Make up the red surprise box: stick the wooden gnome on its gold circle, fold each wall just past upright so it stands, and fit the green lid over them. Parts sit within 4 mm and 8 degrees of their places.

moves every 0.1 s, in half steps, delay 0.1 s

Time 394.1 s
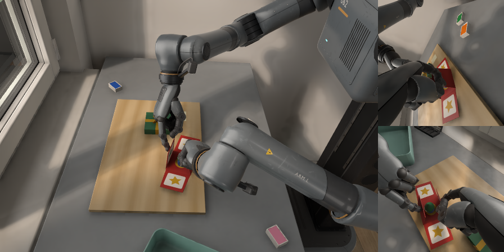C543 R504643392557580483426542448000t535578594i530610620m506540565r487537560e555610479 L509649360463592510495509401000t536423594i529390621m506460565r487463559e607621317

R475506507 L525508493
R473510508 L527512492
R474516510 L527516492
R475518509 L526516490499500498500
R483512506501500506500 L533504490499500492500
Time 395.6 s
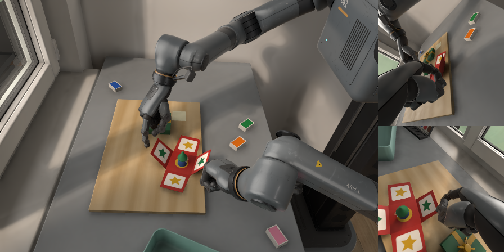C543 R492647396533594490416525452000t535578594i530610620m506540565r487537560e554608480 L525648345480598502539509408000t536423594i529390621m506460565r487463559e626620314

R523494527507514516500 L496494476503468492500
R535490539508520514500 L493496484503466492500
R541488543508522512500 L485498491502466495500
R548492538507524510500e526520543 L480502500502468495500
R552496533507524510500 L476506504503468492500
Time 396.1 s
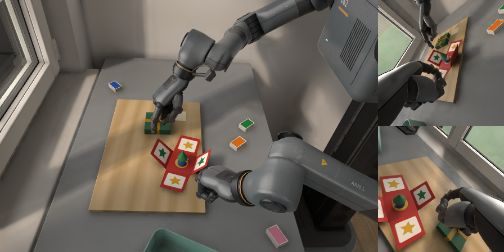C543 R500645406517598492406514469000t535578594i530610620m506540565r487537560e561614493 L522648340488599499568508427000t536423594i529390621m506460565r487463559e628622316

R557502525508524512500 L473506508503466492500
R564508515509524511500 L473506508501466493500
R568512504509524509500 L475506509501466493500
R573516497509522509500 L475506507504466494500
R574522495509522511500 L473506508504466494500
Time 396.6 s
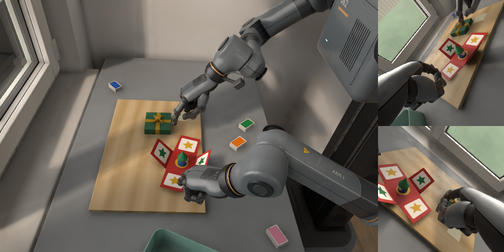C543 R515646410506600496401506490000t535578594i530610620m506540565r487537560e568620496 L515649342495600498586503450000t536423594i529390621m506460565r487463559e623624318

R567526494507522510500e520522486 L475508507503468492500
R544538495505514506500 L481524506502476495500
R519546498 L486540504501484497500
R504542500 L493542503499492498500
R500528500 L498534501500496500500
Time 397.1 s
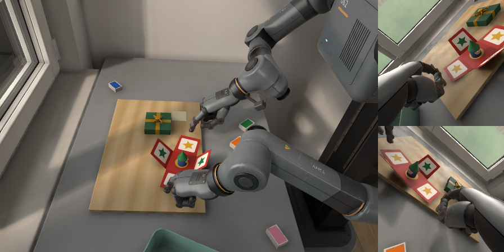C543 R527656409499600500400499502000t535578594i530610620m506540565r487537560e573625494 L510656343501600500596500470000t536423594i529390621m506460565r487463559e618628323

R500514500 L502520499
hold
L500502500
hold
hold
Ri500499501
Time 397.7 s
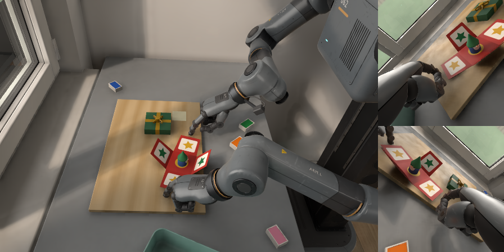C543 R527658409499600500400499502000t535578594i530611620m506540565r487537560e574626495 L510659344500600500596500471000t536423594i530390621m506460565r487463559e619629324

Re512510492 Li500500499
Re537530481
R499502498e558544467
Re565544459 Li500501500
Re568540456 Li500500501
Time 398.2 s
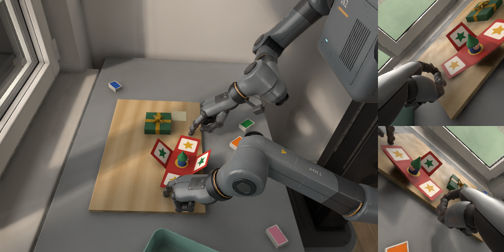C543 R527658409499600500400499502000t535578594i530610621m506540565r487537560e585634489 L510659344500600500596500471000t536423594i530390620m506460565r487463559e619629324

R500502500e567534454
Re548522465 Li500501501
Ri500500499
hold
Ri500499500
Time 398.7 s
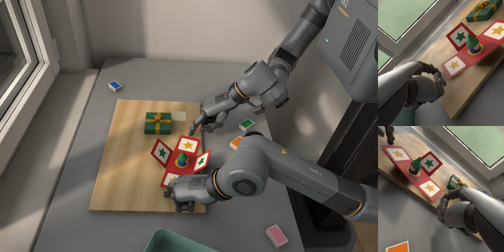C543 R527658409500600500400500502000t535578594i530611620m506540565r487537560e594638483 L510659344500600500596500471000t536423594i530390621m506460565r487463559e619629324

hold
Ri500498501
R501500497500498500500 L507500506499498498500
R499498494500494500500e486494508 L516498510499496498500
R499498492e483494506 L515498513
R499500492e490496498 L508500512502498499500
R499502492492500501500i500501500 L501502508508500499500
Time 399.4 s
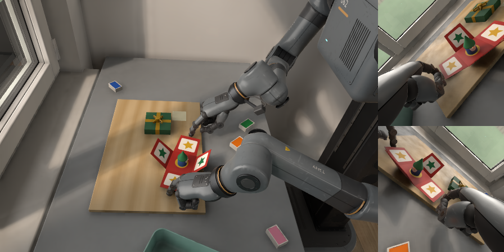C543 R527658408499600500400499500000t535578594i529609621m506540565r487537560e592638483 L513659345501600500596499473000t536423594i530390621m506460565r487463559e621630325

R499504494480500505500 L499504503518500496500
R500508500472500506500 L501504502527500492500
R500510500467500509500 L501504502533502490500i500499499
R499510498463498510500 L499506503537502490500
R501510497465498509500 L498504501537502490500
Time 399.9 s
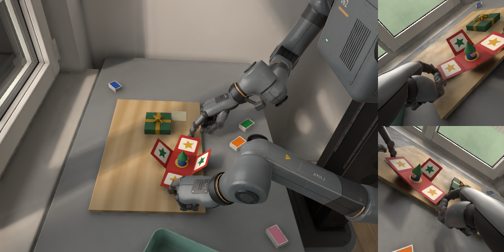C543 R527659406495598482400495501000t535578594i529609621m506540565r487537560e599639489 L513659347505598518596500474000t536423594i529390621m506460565r487463559e620630325

R500504500474500505500 L500500500531500490500
R499496498486500502500 L501496502525500493500i500501501
R498486495 L502488504i500500501
R499480492 L502480505504500498500
R497476488 L503476512
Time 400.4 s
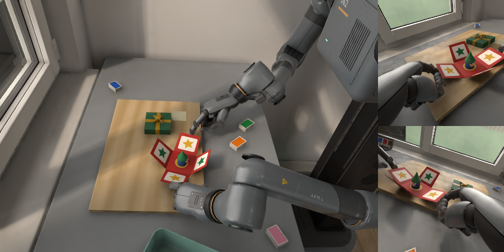C543 R526659405490592463400490502000t535578594i530610621m506540565r487537560e606639494 L513659348512590543596500473000t536423594i530390621m506460565r487463559e618630326

R495474485 L503474516
R494474481e477500484 L505476520
R495476478e477498484 L507478521
R498486486 L505486515e501506508
R499494494
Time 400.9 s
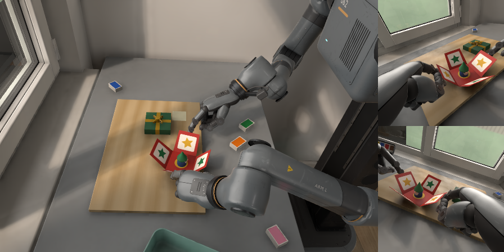C543 R525652400490592463400490502000t535578594i530610621m506540565r487537560e601639489 L514652352512590542596499473000t536423594i530390621m506460565r487463559e618630326

R500500500
L500500500
hold
hold
R494498487 L501498508
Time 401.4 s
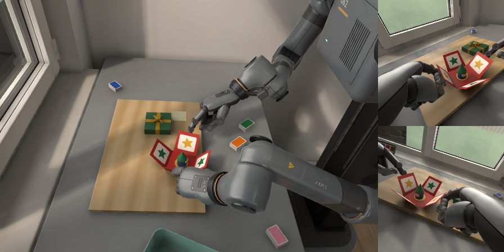C543 R525652400490593463400490502000t535578594i530610621m506540565r487537560e600639489 L515651353512590542596500473000t536423594i530390621m506460565r487463559e618631327

R490496474 L503496516
R490494469 L504494523
R492494473e472492486 L505494526
R495496474e465490496 L508496527
R494500476e468490497 L507500525
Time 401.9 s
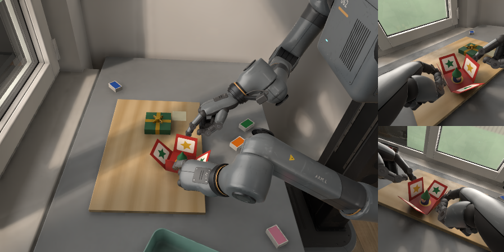C543 R523651393490593463400490502000t535578594i530610621m506540565r487537560e596639484 L516650358512590542596499473000t536423594i530390621m506460565r487463559e618631328

R495502478e473492495 L506502524
R495504480e479492497 L506504519
R496502486e486494498 L504504514
R497502493 L502502510
R498502496
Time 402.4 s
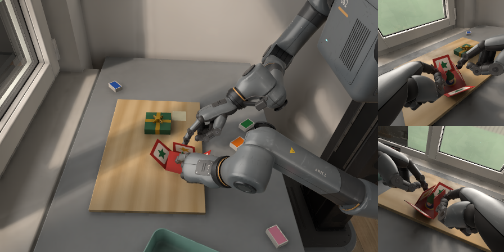C543 R521651388490593463400490502000t535578594i530610621m506540565r487537560e589636483 L517651363512590542596500473000t536423594i530390621m506460565r487463559e620632330

R500500500 L500500500
R502498505 L499500494
R503498512 L497498488
R506500519 L494498481
R507502525 L494502476
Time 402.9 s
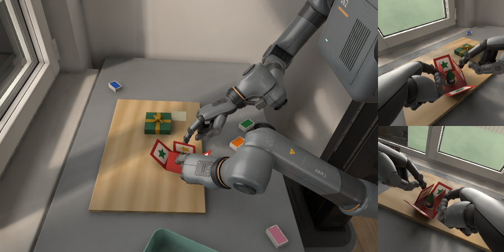C543 R522651390490592463400490502000t535578594i530610621m506540565r487537560e589636484 L517651362512590542596500473000t536423594i530390621m506460565r487463559e620632329

R508506527 L493508475
R508512527 L492512473
R507516525 L492514473
R504518524 L493516475
R505508522503500501500 L494508476495500502500
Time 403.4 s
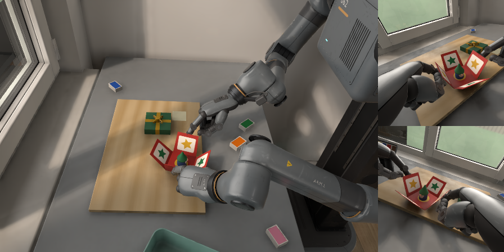C543 R524654397490593463400490502000t535578594i530610621m506540565r487537560e594637490 L515654355512590543596500473000t536422594i530390621m506460565r487463559e618631328

R505496522506500499500 L494496476486500504500
R506490524508500499500 L492484473480500505500
R507488525510500498500 L493478470478500505500
R507484525514500496500 L493468470475500507500
R506478524514500496500e480492505 L493458475473498508500
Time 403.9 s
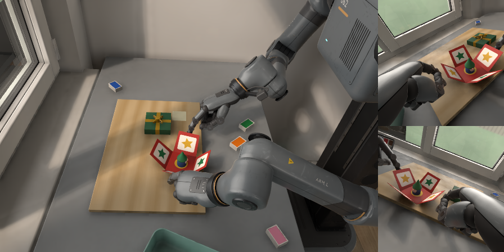C543 R525653403491595470400491501000t535578594i530610621m506540565r487537560e595637494 L513651347508595529596500473000t536422594i530390621m506460565r487463559e617629324

R505474520515500495500 L497456479482492508500
R503470516517500494500 L502464486494484507500
R501468513517500494500 L508480494510478502500
R496470511515500495500 L511496500521478502500
R480474514516498497500 L510502502525478502500
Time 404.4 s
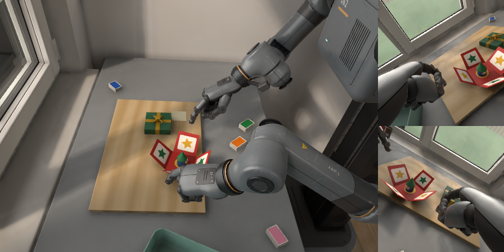C543 R526645408496599484400496500000t535578594i530610621m506540565r487537560e589635492 L513642343501597524599503486000t536422594i530390621m506460565r487463559e619628322

R465480514514498496500 L511504504525476502500
R452488511510498498500 L511504504525476502500
R447494509506498499500 L511504504527478501500
R447498509504498500500 L512504503526478499500
R446500507504498498500 L511504504524478500500
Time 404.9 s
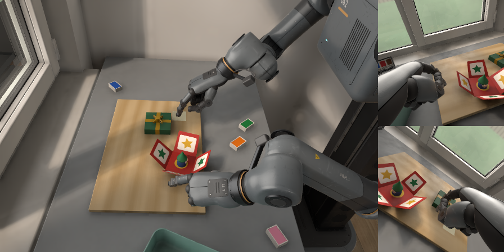C543 R515642412498600493400498498000t535578594i530610621m506540565r487537560e580631489 L515643345492589546600505508000t536422594i530390621m506460565r487463559e626633330

R446500507504498498500 L511504504525478502500
R446500507e471480500 L511504506525478502500
R449500508503498501500 L513504505525478502500
R449500508504498500500 L513504505525478502500
R449498508 L511504506527478501500
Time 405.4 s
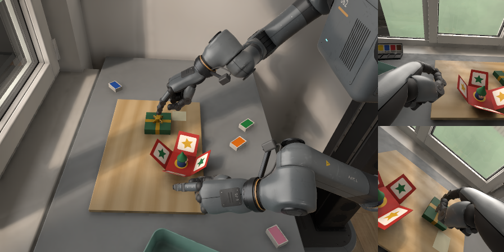C543 R501642414499600497400499496000t535578594i530610621m506540565r487537560e573627487 L518644346479576562595502530000t536422594i530390621m506460565r487463559e634637341

R452498506503498501500 L511506506526478499500
R459500506503498501500 L511506506524476500500e528504538
R463500506502498499500 L511504506525478502500e535498524
R469500503502498499500 L511504506523480503500e537494509
R477500502 L509504505521482502500e534492502
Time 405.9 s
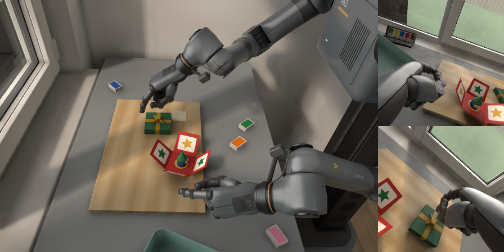C543 R489642415500600499400500494000t535578594i530610621m506540565r487537560e567622485 L520644348464559572587493549000t536422594i530390621m506460565r487463559e641638351

R484500503 L508502503513486501500e526492499
R488498503501500502500 L506500504509492500500
R494498501 Le508496499
hold
hold
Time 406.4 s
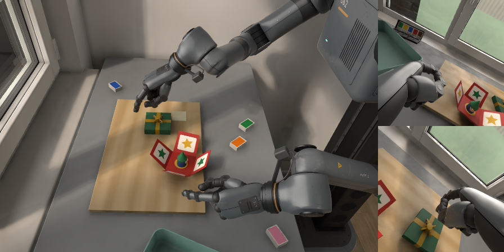C543 R486641416500600500400500494000t535578594i530610621m506540565r487537560e565621484 L521644349457552574582489556000t536422594i530390621m506460565r487463559e647637351

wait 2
Lt499507508i500501500m500501504
Lt497527523i500502501m500501521r500499501
Lt490564531i500503502m500473552r500499504
Lt486574521i500504502m500440553r500498506
Lt485559506i500503501m500441534r500498506
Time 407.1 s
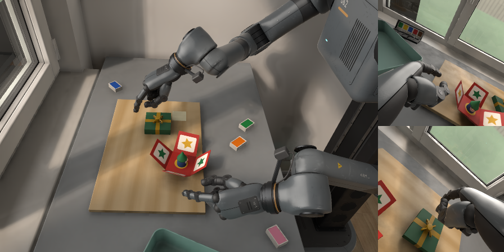C543 R486641416500600500400500494000t535578594i530610621m506540565r487537560e565621484 L521644349457552574582489556026t530464623i529392622m506451605r487462562e647636351

Lt490534496i500501501m500462508
Lt495516496m500481500
Lt498508498
hold
Rt500498502
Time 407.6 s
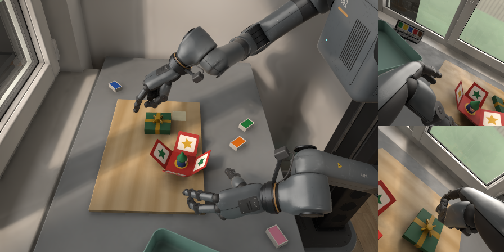C543 R486642416500600500400500494000t535578594i530610621m506540565r487537560e565621484 L521644349457552574582489556096t517512622i529393623m506395625r487460566e647636351

Rt499484515i500499501m500499512
Rt493452530i500497502m500510539r500501502
Rt486427527i500496503m500542556r500501504
Rt485430513m500564544r500501504
Rt488453499m500556520r500502504
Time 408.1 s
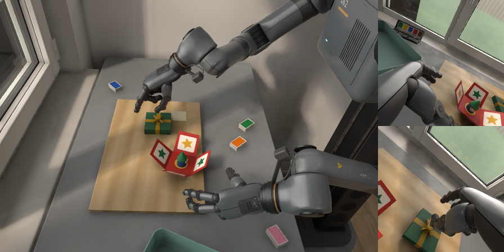C543 R486642416500600500400500494047t526522626i529607623m506562616r487538562e565621484 L521644349457552574582489556096t517513622i529394623m506393625r487460566e647636351

Rt493477495m500530502r500502504
Rm500511499
hold
hold
Rt500499500
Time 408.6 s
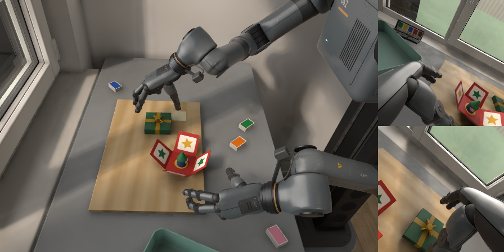C543 R486642416500600500400500494096t517488622i529606623m506607625r487540567e565621484 L521644349457552574582489556096t517513622i529394623m506393625r487460566e647636351

hold
hold
R498516501t500501500i500496501m500499500
R498534501t500505501i499493501m500495500
R498550501t500506502
R499554498t500506502m500495500
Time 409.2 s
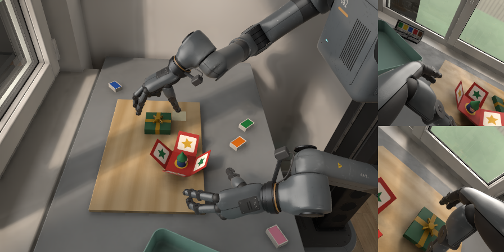C543 R485645416500600500400500494096t517488622i529602624m506605624r487540567e566621484 L521644349457552574582489556096t517513622i529394623m506393625r487460566e647636351

R500550500t500505502i500498501m500499501r500500499
R500536500t500510502i500495501m500496500r500500497
R500518500t500499500i500500501m500499500r500500499
R500506500t500505501i500496500m500496500
Rt500511502i500494501m500493501r500500498
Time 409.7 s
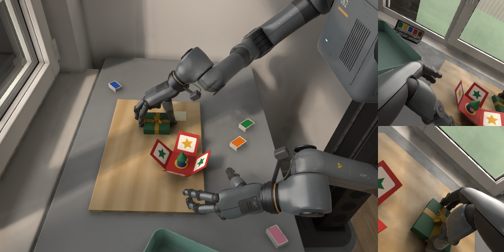C543 R485656416500600500400500494084t517498625i528597626m506600625r487540565e569624484 L521644349457552574582489556096t517513622i529394623m506393625r487460566e647636351

Rt500517502i499491501m500491500r500500497
R501500502499500498500t500493498i501506499m500502499r500500502
Rt500489497i501506499m500506499
Rt500487496i501507498m500507499
Rt500495499i500502499m500503500
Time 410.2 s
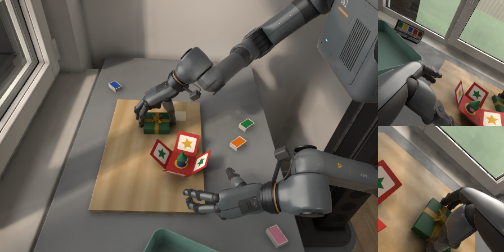C543 R485656416500600500400500494085t517497624i528598625m506598624r487540566e569624484 L521644349457552574582489556096t517513622i529394623m506393625r487460566e647636351

R500498500t500506500i500495500m500494500
R500496500i499493501m500494501
Ri499493500m500494500
Rt500505500i500495500m500495500
Rt500502500i500501500m500499500
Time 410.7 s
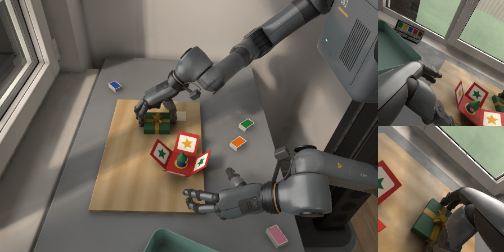C543 R485656416500600500400500494079t517499623i528594625m506595625r487540567e568624484 L521644349457552574582489556096t517513622i529394623m506393625r487460566e647636351

Rt500506500i500499500m500498500r500500498
Rr500500497
Ri500497500m500497500
Rt500504501i500497501m500496500r500500497
hold
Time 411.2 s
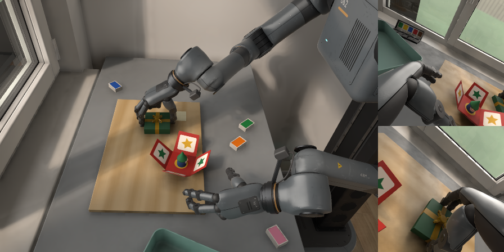C543 R485656416500600500400500494074t517502623i528593624m506593625r487540564e568624484 L521644349457552574582489556096t517513622i529394623m506393625r487460566e647636351

Rm500497500r500501498
Rt500505500i500498500m500498500
R500492500 L500502500t500493502i499509502m500505500
R500478500 L498502501502500499500t500488502i499515502m500510500
R500456500e486488504 L498504501t500486502i499514501m500512500
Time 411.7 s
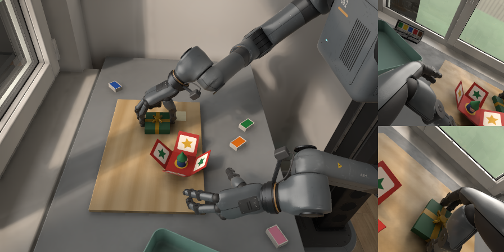C543 R485655416500600500400500494072t517503624i528592625m506592625r487541562e568624484 L521644349457552574582489556096t517512622i529396624m506394625r487460566e647636351

R500434500e479482503 L498504501i499510500m500512500
R502424495498496501500 L499504503t500494500i499509500m500512500
R506430484494486501500 L499504503500498500500i500503500m500511500
R512446477489478500500i500498500m500497500 L499506503t499497498i500503500m500505500
R512468473486472502500t500502500m500498500 L497508503t499493499i500503499m500503500
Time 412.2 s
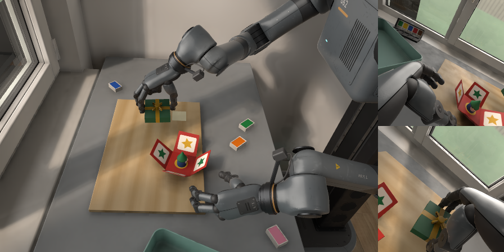C543 R486639414500600498401500489071t517504624i528592625m506592625r487541562e564620485 L521646349457552574582488556066t517496624i527414625m506414625r487460566e647637351

R513484470483470501500m500499500 L495508504t500498500i500502499m500503499
R515492469483470501500t500501500i500499500r500500501 L495506504m500501500
R513492470483470501500 L496506506t500499500i500501500
R512492473483470501500i501500500r500499502 L496508506t500491500i500504501m500503500r500500499e501496493
R509492476483470501500 L494508507t500499500i500500501m500501500r500500501e502494486
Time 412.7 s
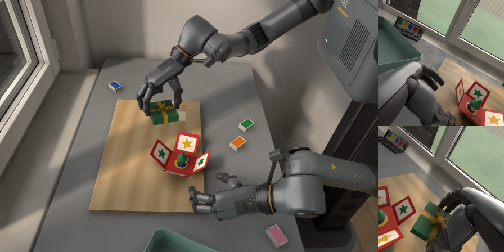C543 R489634406501599484407495463071t517504623i528591625m506591625r487541562e566621487 L520648350457552574582488556060t517493624i527417624m506417625r487460566e646637352

R508494483484470503500 L494510507t500499500i500500501e502496486
R506498489483470501500t500501500r500500501 L495508509i500498500m500498500r500500501e500498491
R503498492483470501500 L495506509e499500498
R501498493483470501500t501500500r500500501 L494506511e497502503
R503498492483470501500r500500501 L493506510
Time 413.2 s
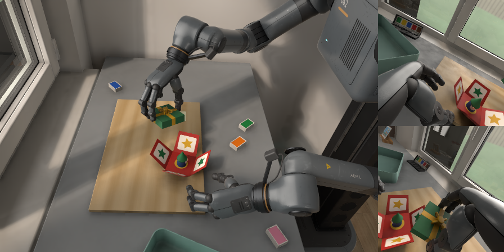C543 R491632401506595470421486440071t517504623i528591625m506591625r487540564e566621490 L519650352457552574582488556056t517490624i527417625m506417625r487460567e647636350

R501498493483470501500 L494506507
R501498493483470501500t500501500 L497506508
R501498493484472503500 L497504508
R503498492484470503500m500501500 L496504506
R503496492483470501500 L498504505
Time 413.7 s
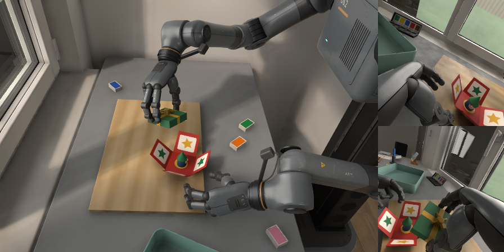C543 R492632398515590459441474423071t517504623i528591625m506591625r487540565e565619491 L517651355457552574582488556056t517490624i527417625m506417624r487460567e646637351

R503498492485470500500 L498504505
R503500492485472500500 L498502505
R503504492486474502500 L497502503
R502512495487480501500 L499502503
R500522496494488501500m500499500 L499502503
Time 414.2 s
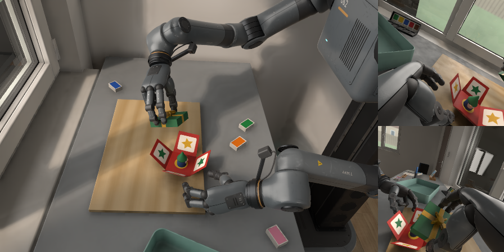C543 R493632396526583451464462415071t517504623i528591625m506592625r487540565e561616487 L516652356457552574582488556056t517490624i527417625m506417624r487460567e645637352

R499524498498494501500
R502514499t499501500
hold
hold
hold
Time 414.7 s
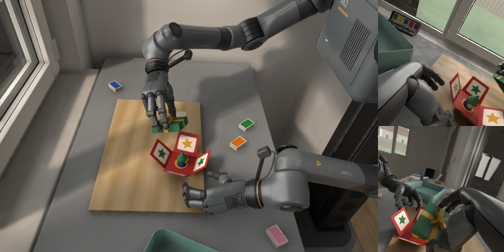C543 R494636395529582450469459414071t516504623i528591625m506591625r487540565e561616484 L516653356457552574582488556056t517490624i527417625m506417624r487460567e645637352

R496498506505500502500
R492494512509500505500t501500500
R489490520515500509500
R489490525518500510500
R486494526521500512500t500501500
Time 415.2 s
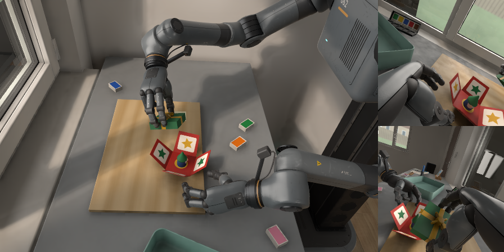C543 R492634398525587457471465411072t517503623i528591625m506591625r487540565e559614486 L516653356457552574582488556056t517490624i527417625m506417624r487460567e645637352

R487502525521500512500
R486512526524502513500
R487522525526500514500
R487526525526500514500
R487526525526500514500
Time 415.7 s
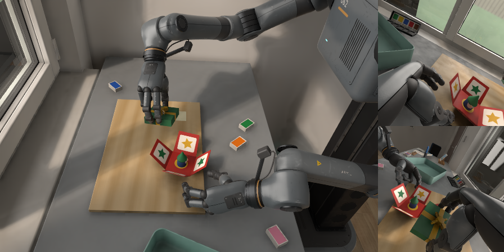C543 R488638406513597477474481405071t517504623i528591625m506591625r487540565e557610490 L516653356457552574582488556056t517490624i527417625m506417624r487460567e645637352

R486526526526500514500
R487528525524500515500
R489542520519500513500
R493552514514500507500
R498546505508500503500
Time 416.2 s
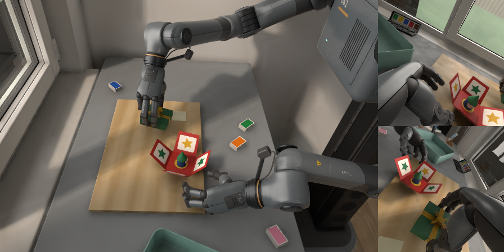C543 R484647413501600498475499403071t517504623i528591625m506591625r487540565e556609492 L516652356457552574582488556056t517490624i527417625m506417624r487460567e645637352

R500534500
R502522499
R500516500
R498514501
R500512500
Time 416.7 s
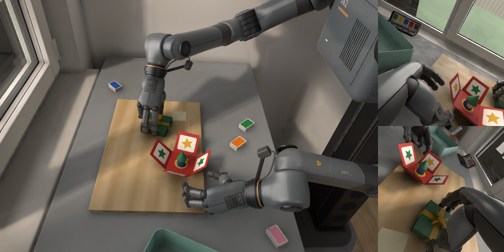C543 R484655414500600500475500403071t517504623i528591625m506591625r487540565e558611490 L516652357457552574582488556056t517490624i527417625m506417624r487460567e645637352

R501508502
hold
hold
R500502500
R500498500t500502500i500499500
R500486500t500504501i500498500m500498500r500500499
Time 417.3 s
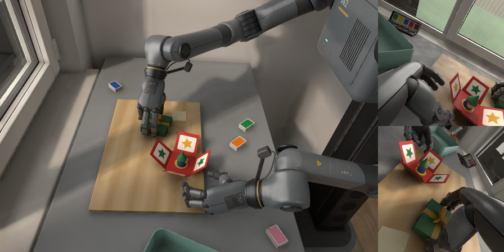C543 R484656414500600500475500403071t517504623i528591625m506592625r487540565e558611490 L516653356457552574582488556056t517490624i527417625m506417624r487460567e645637352

R500466500r500500498
R500440500t500505500i500498500m500497500r500500497
R501424497497500499500i500498500
R505426487490500493500r500501498e488478508
R510438478482500489500
